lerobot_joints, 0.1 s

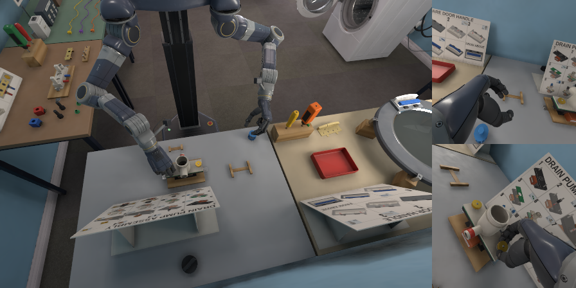R joints 41 59 -78 84 51 -61 12, 579 -131 83, -1 0 -100, 89 46 -1, 17, tips 16 31 124, 23 62 124, 6 63 125, -9 40 62, -21 39 55. L joints 94 65 -101 111 64 -33 58, 488 255 152, 28 -67 -69, -92 -38 0, 36, tips 16 -21 124, 24 -72 125, 7 -72 126, -10 -40 66, -22 -39 59. Torso joints 581. Base. Camera 939 -21 863, -49 13 -86, 21 98 3
{"right_j1.pos": 40.8, "right_j2.pos": 59.2, "right_j3.pos": -78.0, "right_j4.pos": 84.0, "right_j5.pos": 50.9, "right_j6.pos": -61.1, "right_j7.pos": 11.6, "right_grip.pos": 17, "right_thumb_x.pos": 15.7, "right_thumb_y.pos": 31.3, "right_thumb_z.pos": 123.8, "right_index_x.pos": 23.1, "right_index_y.pos": 62.3, "right_index_z.pos": 124.4, "right_middle_x.pos": 6.3, "right_middle_y.pos": 63.4, "right_middle_z.pos": 125.4, "right_ring_x.pos": -9.5, "right_ring_y.pos": 40.4, "right_ring_z.pos": 61.5, "right_little_x.pos": -20.6, "right_little_y.pos": 39.1, "right_little_z.pos": 55.3, "left_j1.pos": 93.5, "left_j2.pos": 64.6, "left_j3.pos": -101.1, "left_j4.pos": 111.3, "left_j5.pos": 64.4, "left_j6.pos": -32.7, "left_j7.pos": 58.0, "left_grip.pos": 37, "left_thumb_x.pos": 15.6, "left_thumb_y.pos": -21.4, "left_thumb_z.pos": 124.3, "left_index_x.pos": 23.9, "left_index_y.pos": -72.3, "left_index_z.pos": 125.2, "left_middle_x.pos": 6.7, "left_middle_y.pos": -72.2, "left_middle_z.pos": 125.5, "left_ring_x.pos": -10.3, "left_ring_y.pos": -39.7, "left_ring_z.pos": 65.7, "left_little_x.pos": -21.6, "left_little_y.pos": -39.4, "left_little_z.pos": 59.4, "t1.pos": 581.4, "forward.pos": 0.0, "left.pos": 0.0, "turn_left.pos": 0.0}

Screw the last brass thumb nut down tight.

{"right_j1.pos": 38.7, "right_j2.pos": 58.3, "right_j3.pos": -78.2, "right_j4.pos": 86.4, "right_j5.pos": 39.8, "right_j6.pos": -65.8, "right_j7.pos": 29.9, "right_grip.pos": 2, "right_thumb_x.pos": 17.0, "right_thumb_y.pos": 53.2, "right_thumb_z.pos": 115.7, "right_index_x.pos": 21.7, "right_index_y.pos": 53.3, "right_index_z.pos": 121.4, "right_middle_x.pos": 5.8, "right_middle_y.pos": 50.2, "right_middle_z.pos": 120.1, "right_ring_x.pos": -9.5, "right_ring_y.pos": 40.4, "right_ring_z.pos": 58.5, "right_little_x.pos": -20.6, "right_little_y.pos": 39.1, "right_little_z.pos": 53.3, "left_j1.pos": 93.5, "left_j2.pos": 64.7, "left_j3.pos": -101.0, "left_j4.pos": 111.3, "left_j5.pos": 64.5, "left_j6.pos": -32.8, "left_j7.pos": 58.1, "left_grip.pos": 37, "left_thumb_x.pos": 16.1, "left_thumb_y.pos": -22.1, "left_thumb_z.pos": 124.1, "left_index_x.pos": 23.8, "left_index_y.pos": -72.7, "left_index_z.pos": 125.1, "left_middle_x.pos": 6.3, "left_middle_y.pos": -72.8, "left_middle_z.pos": 125.4, "left_ring_x.pos": -10.4, "left_ring_y.pos": -39.7, "left_ring_z.pos": 65.9, "left_little_x.pos": -20.9, "left_little_y.pos": -38.9, "left_little_z.pos": 59.4, "t1.pos": 580.5, "forward.pos": 0.1, "left.pos": 0.0, "turn_left.pos": 0.0}
